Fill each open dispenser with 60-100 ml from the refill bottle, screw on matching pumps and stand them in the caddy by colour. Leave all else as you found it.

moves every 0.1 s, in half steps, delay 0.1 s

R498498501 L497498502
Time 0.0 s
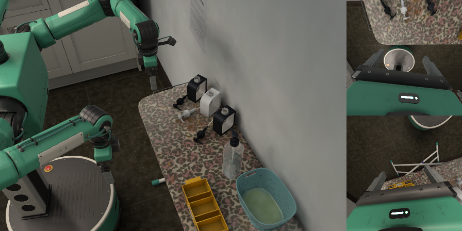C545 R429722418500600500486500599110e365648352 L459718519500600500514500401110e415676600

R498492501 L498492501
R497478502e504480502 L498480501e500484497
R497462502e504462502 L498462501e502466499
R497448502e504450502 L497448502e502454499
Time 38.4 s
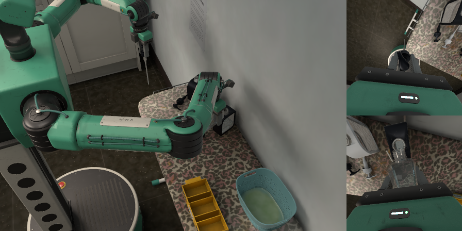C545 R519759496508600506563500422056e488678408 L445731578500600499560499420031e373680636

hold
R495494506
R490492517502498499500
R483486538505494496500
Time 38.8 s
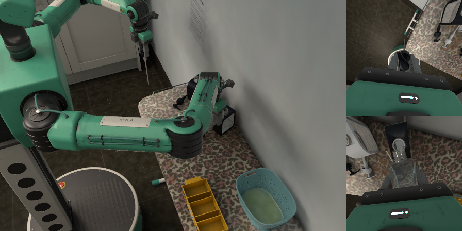C545 R518759497508600506563500422056e488678409 L445731578500600499560499420031e373680636

R476484555505492496500
R470484573503490498500
R467490582500488497500e504498572
R467498580500488500500e502504576
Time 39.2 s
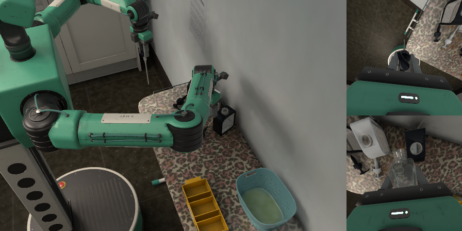C545 R514756508510599509567501426056e488678416 L445730578500600499560499420031e373680636

R472502566498492501500e499508566
R480504543498494501500e498510551
R486500525498496501500e498506534
Re499506516
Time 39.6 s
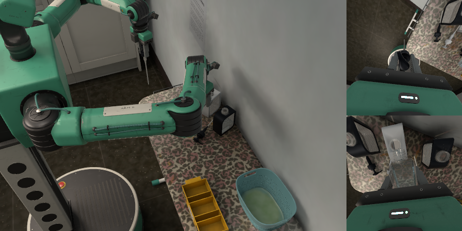C545 R508757523509599509572500430056e488679430 L445731578500600499560499420031e373679636

R496498501
hold
hold
hold
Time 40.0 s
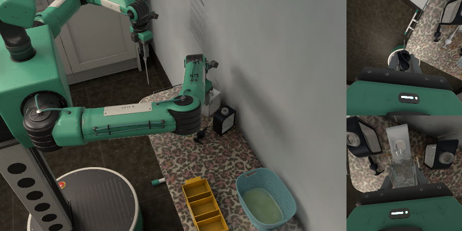C545 R508757524509599509572500431056e488679430 L445730578500600499560499420031e373680636

hold
hold
hold
R500498497
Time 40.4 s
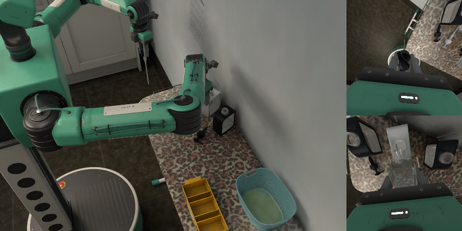C545 R508757524509599509572500431056e488679430 L445731578500600499560499420031e373680636

hold
hold
R498496497
hold
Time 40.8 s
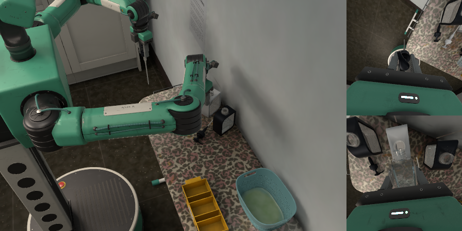C545 R508757524509599509572500431056e488679430 L445731578500600499560499420031e373680636

hold
hold
hold
hold
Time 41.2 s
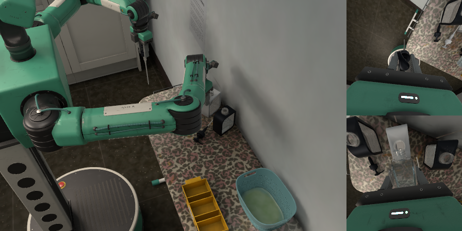C545 R508757524509599509572500431056e488679430 L445731578500600499560499420031e373680636

hold
hold
hold
R498498497495500504500
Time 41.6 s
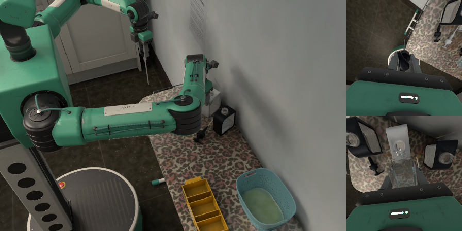C545 R508757524509599509572500431056e488679430 L445731578500600499560499420031e373680636

R496500495493500508500
R495500496493500508500
R496498495492500506500
R496496495492500506500
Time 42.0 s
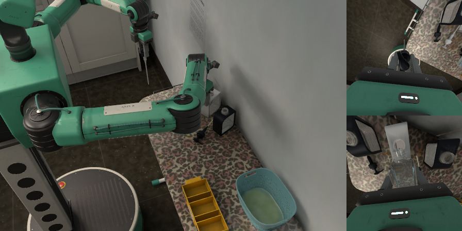C545 R508758524505600505572500431056e488680433 L445731578500600499560499420031e373680636

R498496497493502508500
R498494497493502508500
R498494497492500506500
R499494496494500505500
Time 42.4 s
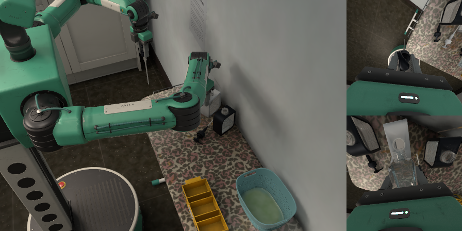C545 R507758523500600501572500430056e488680435 L445731578500600499560499420031e373680636

hold
hold
hold
hold
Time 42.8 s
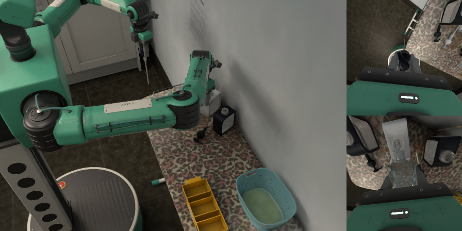C545 R507757523498600498572500430056e487680436 L445731578500600499560499420031e373680636

hold
R498494497498500501500
hold
hold
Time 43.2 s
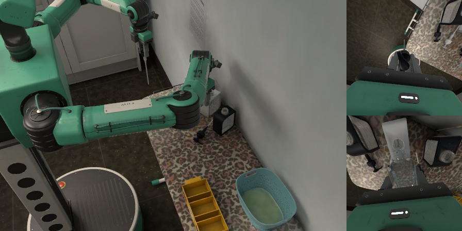C545 R507757523498600498572500430056e487680437 L445731578500600499560499420031e373680636

hold
hold
R499496498498500501500
hold
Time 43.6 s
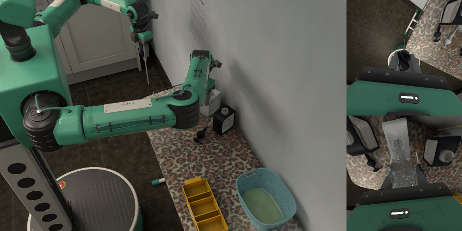C545 R507757523497600497572500430056e487680437 L445731578500600499560499420031e373680636

hold
hold
R498496497498500501500
hold
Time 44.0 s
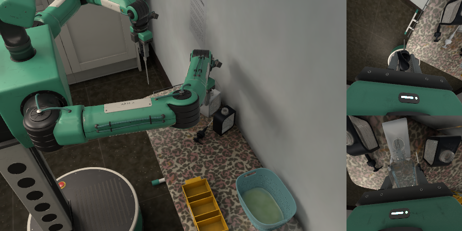C545 R507757523497600497572500430056e487680437 L445731578500600499560499420031e373680636

hold
hold
R499496496500500503500
hold
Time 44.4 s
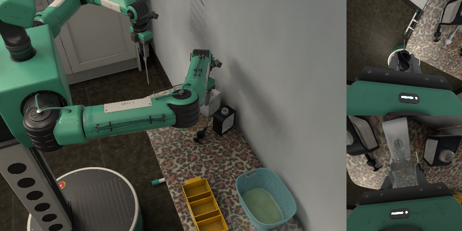C545 R507757523497600496572500430056e487680438 L445731578500600499560499420031e373680636

hold
hold
hold
hold
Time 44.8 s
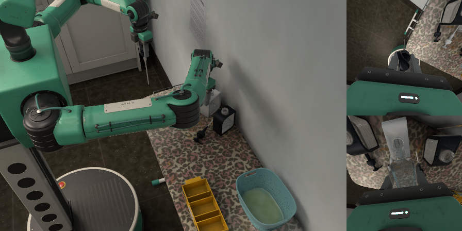C545 R507757523495600496572500430056e487680438 L445731578500600499560499420031e373680636

R499496498498500501500
hold
R498496497
R498496497
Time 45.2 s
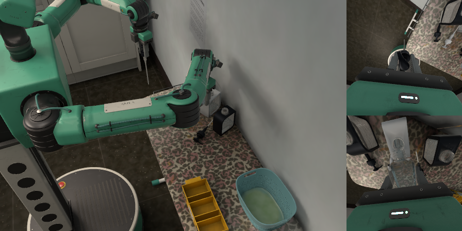C545 R507757523495600495572500430056e487680438 L445731578500600499560499420031e373680636

R498496497498500501500
hold
hold
R499496498
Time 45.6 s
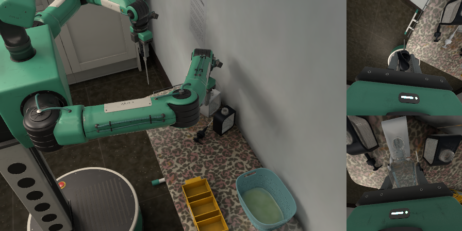C545 R507757523494600495572500430056e487680438 L445731578500600499560499420031e373680636

hold
hold
hold
hold
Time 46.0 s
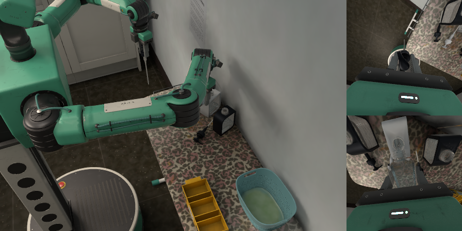C545 R507757523494600495572500430056e487680438 L445731578500600499560499420031e373680636

hold
hold
hold
hold
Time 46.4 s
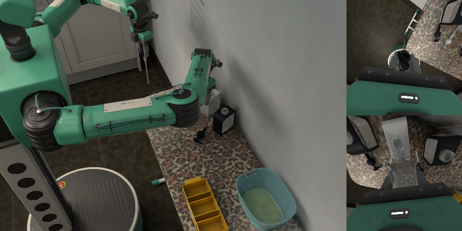C545 R507757523494600495572500430056e487680438 L445731578500600499560499420031e373680636

hold
R498496497498500501500
hold
R499498498503500498500
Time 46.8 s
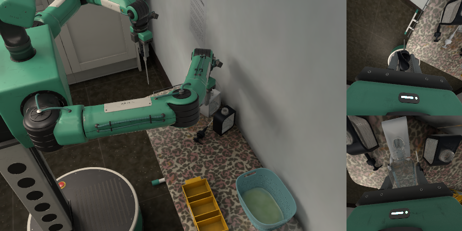C545 R507757523494600494572500430056e487680439 L445731578500600499560499420031e373680636

R499500498508500491500
R500502497510500490500
R500500497511500492500
R499500498508500494500
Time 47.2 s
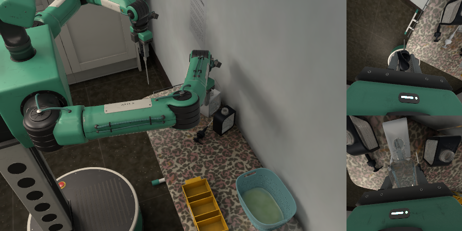C545 R507757523500600499572500430056e488680435 L445731578500600499560499420031e373680636

hold
hold
hold
hold
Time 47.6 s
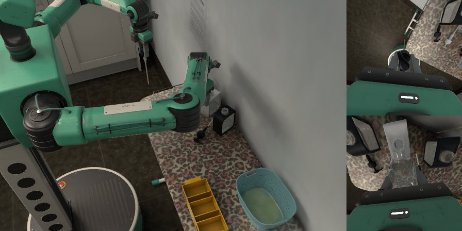C545 R507758523502600502572500430056e488680434 L445731578500600499560499420031e373680636

hold
hold
R499496498
hold
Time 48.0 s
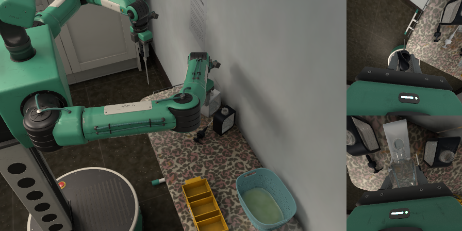C545 R507758523502600502572500430056e488680434 L445731578500600499560499420031e373680636

hold
hold
hold
hold
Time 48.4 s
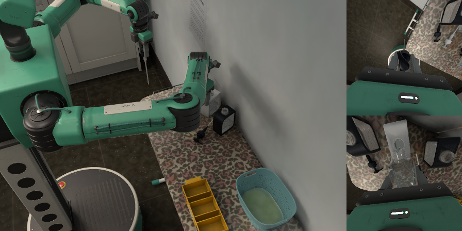C545 R507757523502600502572500430056e488680434 L445731578500600499560499420031e373680636

hold
hold
hold
hold
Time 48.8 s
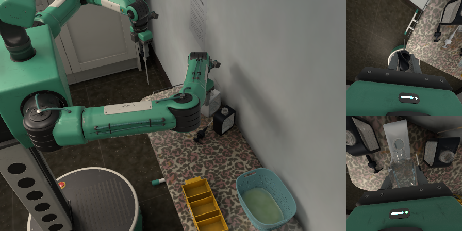C545 R507757523502600502572500430056e488680434 L445731578500600499560499420031e373680636

hold
hold
hold
hold
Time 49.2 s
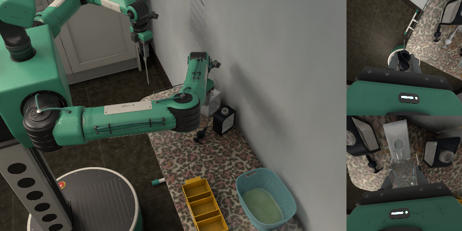C545 R507757523502600502572500430056e488680434 L445731578500600499560499420031e373680636

hold
hold
R494494505
R488492517502500499500
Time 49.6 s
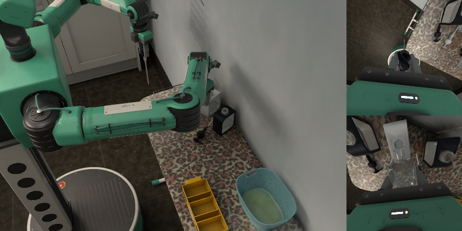C545 R507757523502600502572500430056e488680434 L445731578500600499560499420031e373680636

R479486536503498498500e496492528
R471484552504498495500
R462486569
R457490580503500498500
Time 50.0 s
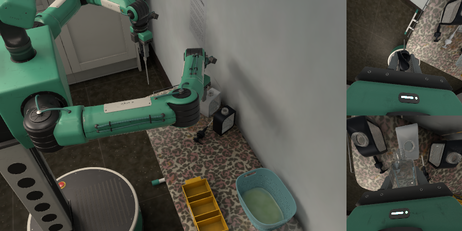C545 R504756530504600504572500431056e487679439 L445731578500600499560499420031e373680636

R458498574502498499500e482508576
R464504562498498501500e479504566
R474504542
R482502523
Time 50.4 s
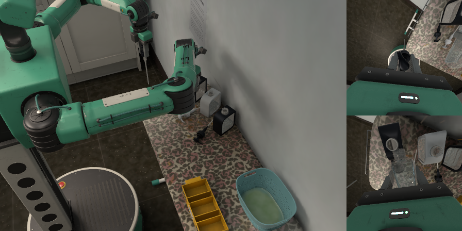C545 R495756547504600504573500432056e482680456 L445730578500600499560499420031e373680636

R490500507
hold
R499496498
hold
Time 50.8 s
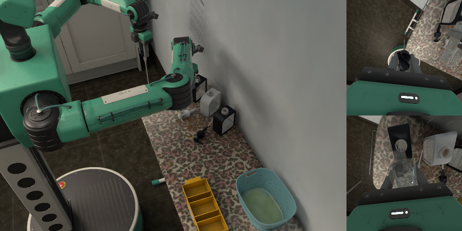C545 R493756549504600504573500432056e482680457 L445731578500600499560499420031e373680636

hold
hold
hold
hold
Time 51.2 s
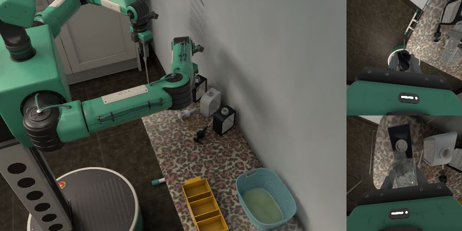C545 R493756550504600504573500432056e482680457 L445731578500600499560499420031e373680636

hold
hold
hold
hold
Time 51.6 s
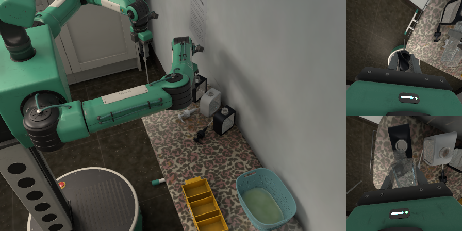C545 R493756550504600504573500432056e482680457 L445731578500600499560499420031e373680636

hold
hold
hold
hold
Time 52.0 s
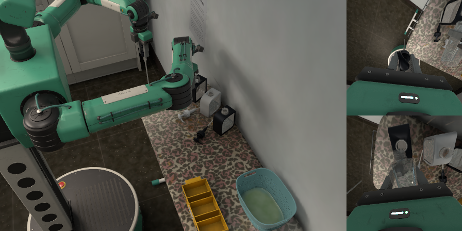C545 R493756550504600504573500432056e482680457 L445731578500600499560499420031e373680636

hold
hold
R498500491496500505500
R499504486493500508500
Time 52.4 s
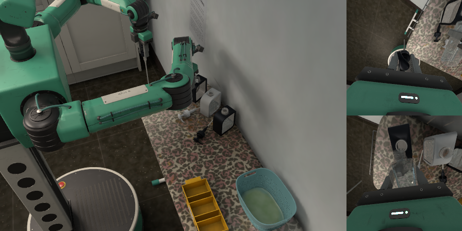C545 R493756549504600504573500432056e482681457 L445731578500600499560499420031e373680636

R499504488493500508500
R498500494492500506500
R498496497492500506500
R498496497493500508500
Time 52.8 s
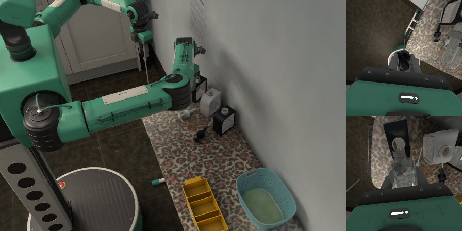C545 R493757548499600499573500432056e481682459 L445731578500600499560499420031e373680636

R498494497493500508500
R498494497492500506500
R499494498495500504500
hold
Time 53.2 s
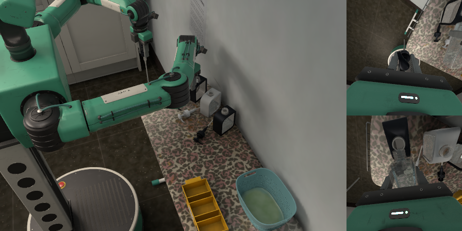C545 R493757548494600494573500432056e480682462 L445731578500600499560499420031e373680636

R498496497498500501500
hold
hold
hold
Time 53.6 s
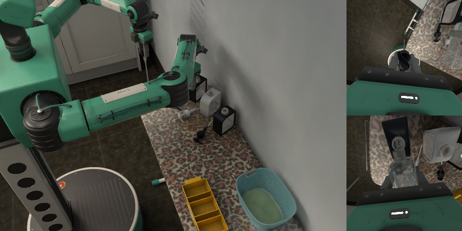C545 R493757548493599492573500432056e480683463 L445731578500600499560499420031e373680636

hold
hold
R498496497498500501500
hold
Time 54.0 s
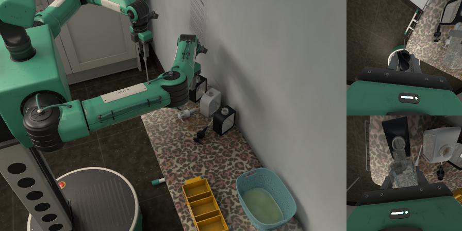C545 R493757548493599492573500432056e480683463 L445731578500600499560499420031e373680636

hold
R500496497
hold
R498496497498500501500
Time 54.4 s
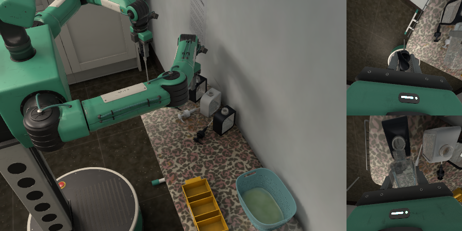C545 R493757548492599492573500432056e479683463 L445731578500600499560499420031e373680636

R498496497
hold
hold
R498496497500500503500
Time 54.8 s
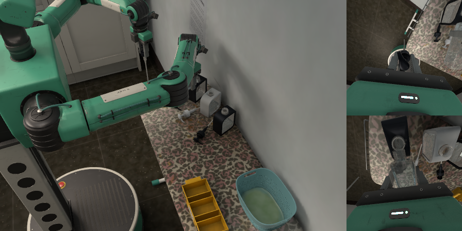C545 R493756548492599491573500432056e479683463 L445731578500600499560499420031e373680636

hold
R499496498
hold
hold
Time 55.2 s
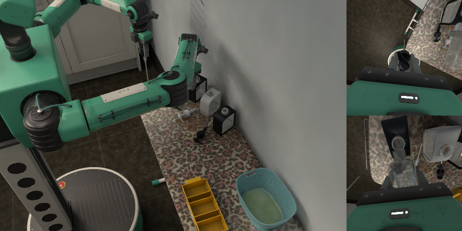C545 R493756548490599491573501432056e479683464 L445731578500600499560499420031e373680636

R498496497498500501500
hold
hold
R500496497
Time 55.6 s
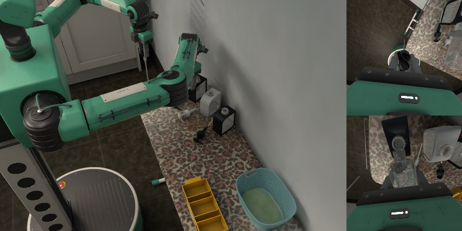C545 R493756548490599490573500432056e479683464 L445731578500600499560499420031e373680636

R500496497498500501500
hold
R498496497
R498496497
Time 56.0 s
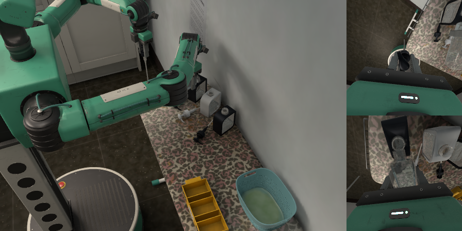C545 R493756548489599489573500432056e479683465 L445731578500600499560499420031e373680636

hold
hold
hold
hold
